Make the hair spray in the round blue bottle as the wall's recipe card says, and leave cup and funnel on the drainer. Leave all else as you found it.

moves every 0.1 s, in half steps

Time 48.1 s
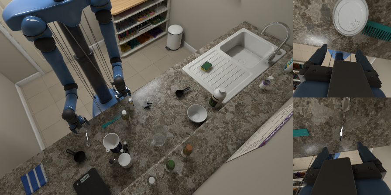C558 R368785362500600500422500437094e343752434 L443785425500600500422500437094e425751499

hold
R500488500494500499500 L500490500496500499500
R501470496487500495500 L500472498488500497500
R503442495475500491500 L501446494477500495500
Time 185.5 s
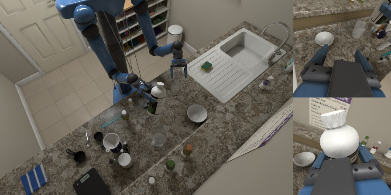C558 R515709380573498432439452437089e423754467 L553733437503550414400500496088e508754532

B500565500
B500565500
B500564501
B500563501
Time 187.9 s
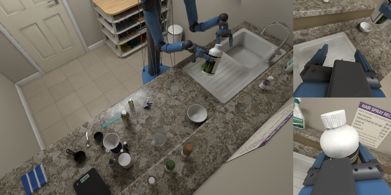C558 R612709455573498432439452436089e523754543 L650733512504550414400500496088e607754608

B500510500
B500507500
hold
hold
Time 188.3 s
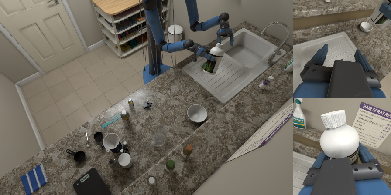C558 R614709457573498432439452436089e525754545 L652733514504550414400500495088e609754610

hold
hold
hold
hold
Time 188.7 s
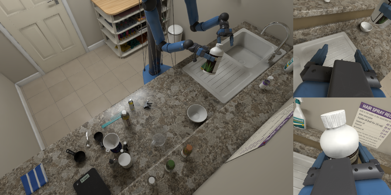C558 R614709456573498432439453436089e525754545 L652732513504550414400500495088e609754610

hold
R499500502 L499502502
R499510502e500512500 L499512502e500514500
R499522502e501526498 L499524502e501526498
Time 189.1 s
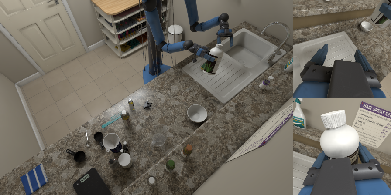C558 R614711456573498432439452436089e525755545 L652735514504550414400500495088e609755610

R499534502e501536498 L499534502e501538498
R500540500e500542500 L500542500e499542502
R500550500e498544503 L500552500e496544505
R499544502e498542503 L499548502e498542503
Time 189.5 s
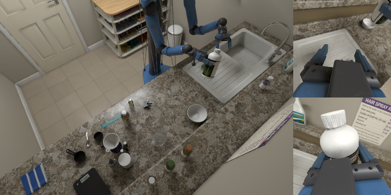C558 R614722456573498432439452436089e525764545 L652745513504550414400500495088e609764611

R498538503e500540500 L498540503e499540502
R498534503e501540498 L498536503e500540500
R499536502e501540498 L499538502e500540500
R499538502e500540500 L500540500e500540500
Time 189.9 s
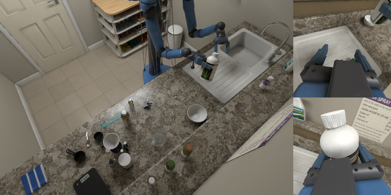C558 R614730456573498432439452436089e525773545 L652754514504550414400500495088e609773611

R499536502e501540498 L500538500e500540500
R499536502e501540498 L499538502e500540500
R499534502e501540498 L499538502e500540500
R499536502e501540498 L499538502e500540500
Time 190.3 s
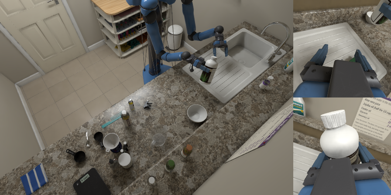C558 R614739456573498432439452436089e525782545 L652763513504550414400500495088e609782611

R500536503e501540498 L499538502e500540500
R502538501e501540498 L500538503e500540500
R500538500e501540498 L500540503e500540500
R499536502e501540498 L499538502e500540500
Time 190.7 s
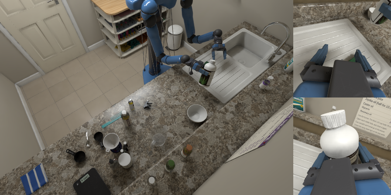C558 R614748456573498432439452436089e525791545 L652772514504550414400500495088e609791611

R498532503e501540498 L499536502e501540498
R499524502e504538495 L499526502e505538494
R499512502e504524495 L499516502e505524494
R499502502
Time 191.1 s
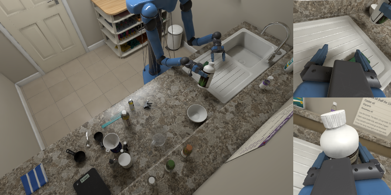C558 R614753456573498432439452436089e525799545 L652777514504551414400500495088e609799610

hold
L499498502
hold
hold
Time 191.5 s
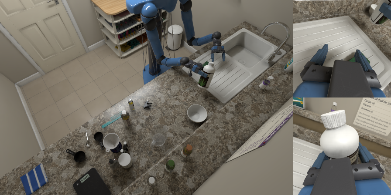C558 R614753456573498432439452436089e525799545 L652777514504550414400500495088e609799610

R485492496500500500500
R465484494501500498500
R437470488504502498500
R414462481505502496500
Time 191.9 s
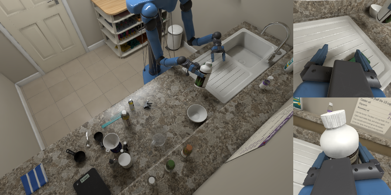C558 R604749454573499431438455435089e523799544 L652777514504550414400500496088e609799610

R406458480505502496500
R404460478507502498500
R409460475508504496500
R420462470506504495500
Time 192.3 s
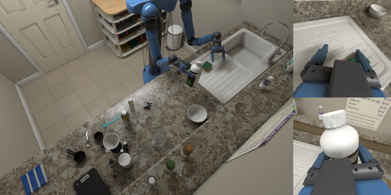C558 R584741449571502430436461434089e517799539 L652777514504550414400500496088e609799610

R441466459509504494500
R461474446512504494500
R486482432516506492500
R507492423517508490500
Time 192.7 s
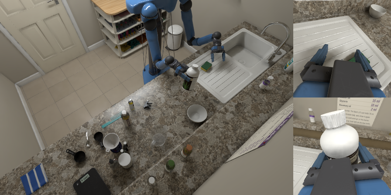C558 R577737435569506428432473432089e517794529 L652777514504550414400500495088e609799610

R528498419519508492500
R545506423519508492500
R558514436516508492500
R567524450515506494500
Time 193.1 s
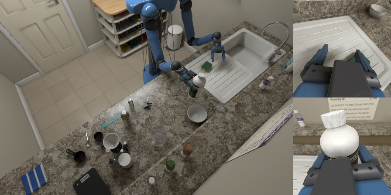C558 R588739419566511426427486433089e523786519 L652777513504550414400500495088e609799610

R575534469511504496500
R583542482508504496500
R589546491508504496500
R592548496507502498500
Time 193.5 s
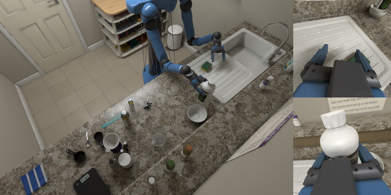C558 R606749414564515425425493435089e531781518 L652777514504550414400500495088e609799610

R593550499505502496500
R593550499505502496500
R590548500507502498500
R584548500507502498500
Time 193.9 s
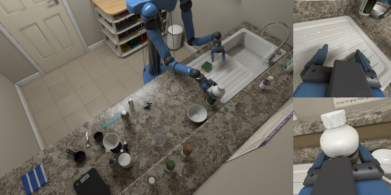C558 R626761413563516424423498436089e541776518 L652777514504550414400500495088e609799610

R556548502
R526546505
R508538506500500500500
R502526504
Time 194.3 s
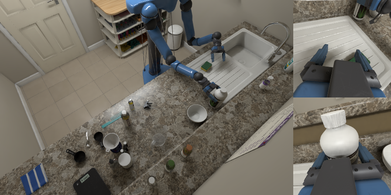C558 R632771413563517424423499436089e544773518 L652777513504550414400500495088e609799610

R500516503
R500508503
hold
R499502502
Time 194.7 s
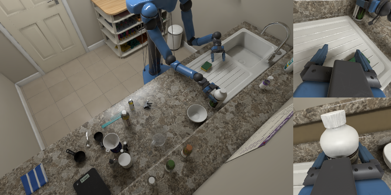C558 R632772413563516424423499436089e544774519 L652777514504550414400500495088e609799610

hold
hold
R500498500500500500500
hold
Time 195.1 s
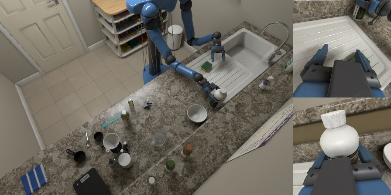C558 R632772413563516424423499436089e544774519 L652777514504550414400500495088e609799610

hold
hold
R500500500500500500510
hold
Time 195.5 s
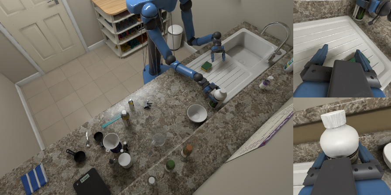C558 R632772413563516424423499436089e544774519 L652777514504550414400500495088e609799610

hold
L500500500
hold
hold
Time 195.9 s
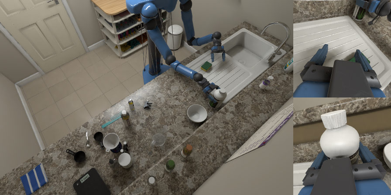C558 R632772413563516424423499436094e544774518 L652777514504550414400500495088e609799610

hold
R499498502
hold
hold
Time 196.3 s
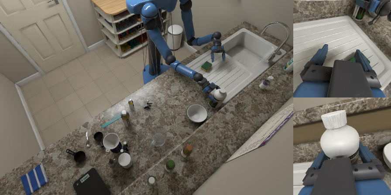C558 R632772413563516424423499436094e544774519 L652777514504550414400500495088e609799610

R492500511502500501500
R479500524
R466496542
R455492554
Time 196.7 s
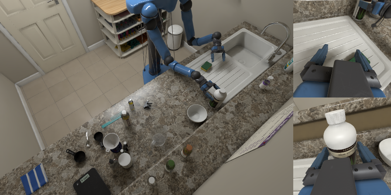C558 R626772420563517424423499436094e541780523 L652777514504550414400500496088e609799610

R451492563502498501500
R451494569505498504500
R462498581512494511500
R477504595521488518500
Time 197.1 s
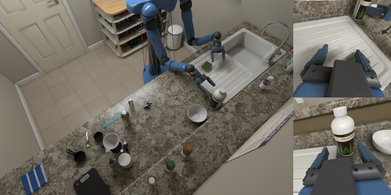C558 R617771437564526428425499433094e533790533 L652777514504550414400500496088e609799610

R482506601526486525500
R486508599528486526500
R490506577523488520500
R492504551515492514500
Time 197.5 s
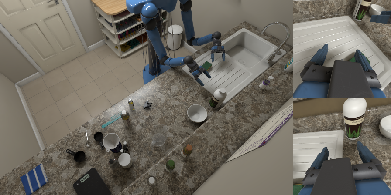C558 R613772455564548440432500427094e532793537 L652777514504550414400500495088e609799610

R496502525508496509500
R500502507
hold
hold
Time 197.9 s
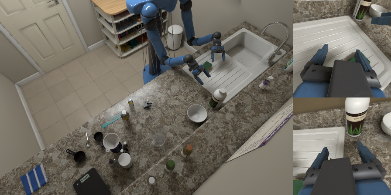C558 R613773457563551442433500426094e533793537 L652777514504550414400500495088e609799610

R500498500
R500492500e500494500 L500492500e500494500
R500482500e500484500 L500482500e500482500
R500470500e500472500 L500472500e500472500
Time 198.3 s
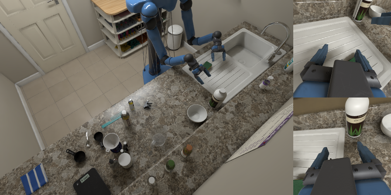C558 R613771457564551442433500426094e533791537 L652775514504550414400500495088e609797610

R499460502e500464500 L499462502e500464500
R499452502e502458497 L499452502e502458497
R500450500e502456497 L500448500e504456495
R500456500e501458498 L500454500e501458498
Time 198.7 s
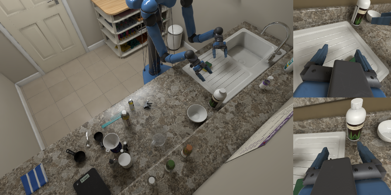C558 R613760457564551442433500426094e534782536 L652764514504550414400500495088e610788609

R500460500e500460500 L500460500e499460502
R500460500e500460500 L499462502e499460502
R500458500e500460500 L499460502e500460500
R499458502e500460500 L500458500e500460500
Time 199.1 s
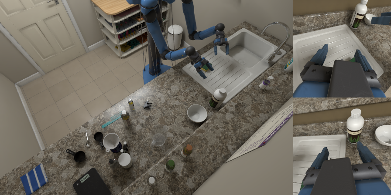C558 R613751457564551442433500426094e534773536 L652755514504550414400500495088e610779609

R499458502e500460500 L500458500e501458498
R500460500e499460502 L500462500e499460502
R500458500e500458500 L500460500e500460500
R500458500e500460500 L499458502e500460500
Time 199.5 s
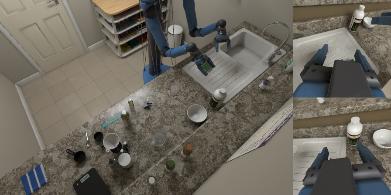C558 R613741457564551442433500426094e534764536 L652746514504550414400500495088e610770609

R500460500e499462502 L499460502e499460502
R500460500e499460502 L500460500e500460500
R499460502e499460502 L500458500e500460500
R499460502e500460500 L500458500e500460500
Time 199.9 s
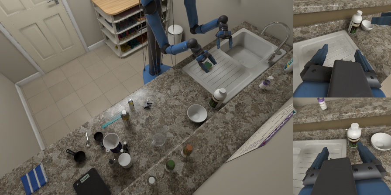C558 R613733457564551442433500426094e534755536 L652737514504550414400500495088e610761609

R500464500e497462500 L500464500e498462503
R500472500e495464504 L500474500e495464506
R500486500e495480504 L499486502e495480506
hold
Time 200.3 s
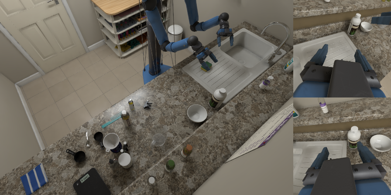C558 R613728457564551442433500426094e533748537 L652733514504550414400500496088e609754610

L500498500
hold
hold
hold
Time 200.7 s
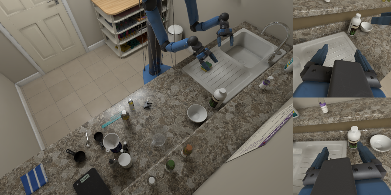C558 R613728457564551442433500426094e533748537 L652733514504550414400500495088e609754610

B500499500
R499498502 B500497500
B500493500
B500489500
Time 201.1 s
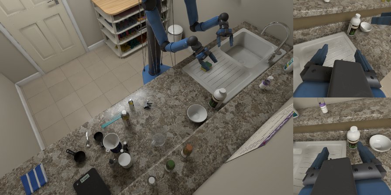C558 R612728456563551442433500426094e532748536 L651733513504550414400499495088e608754609

B500485500
B500482500
B500478500
B500475500
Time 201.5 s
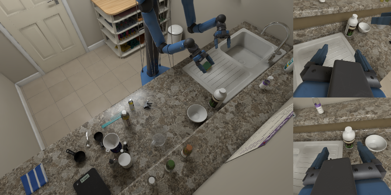C558 R605728451563551442433500426094e526748531 L644733507504550414400500496088e602754605

B500471500
B500468500
B500464500
B500462500
